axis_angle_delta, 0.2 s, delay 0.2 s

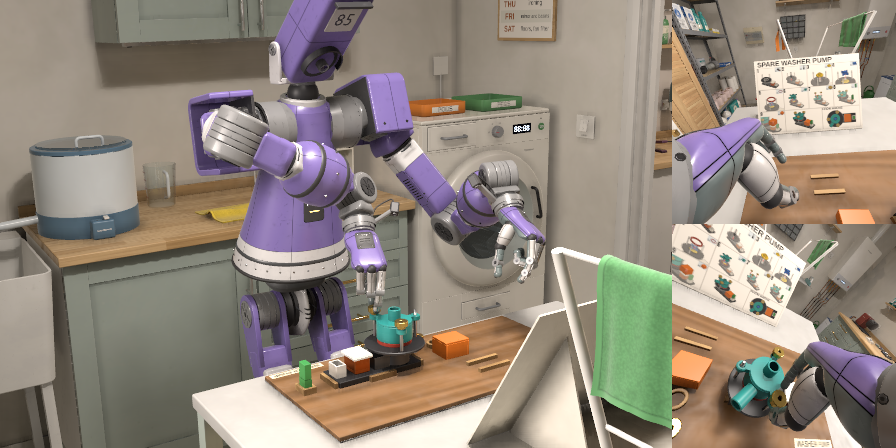R 390 -67 130, 0 -1 -100, 93 -37 0, 17, tips 16 24 124, 16 69 125, 7 44 68, -10 41 61. L 484 193 163, 11 -46 -88, -97 -25 0, 23, tips 15 -20 125, 15 -73 126, 7 -43 74, -10 -40 66. Base. Camera 1665 -889 665, -84 49 -24, 51 86 -3

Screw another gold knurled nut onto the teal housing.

right position: 0.0 0.0 -0.1; rotation: 0.00 0.01 1.00 53.4; gripper: 1.8; thumb: 0.0 0.0 -0.1; index: -0.1 0.1 0.0; middle: 0.0 -0.1 0.5; ring: 0.0 -0.1 0.4
left position: 0.0 0.0 0.0; rotation: 0.95 -0.01 0.32 0.1; gripper: 2.3; thumb: 0.0 0.0 0.0; index: 0.0 0.0 0.0; middle: 0.0 0.0 0.0; ring: 0.0 0.0 -0.1
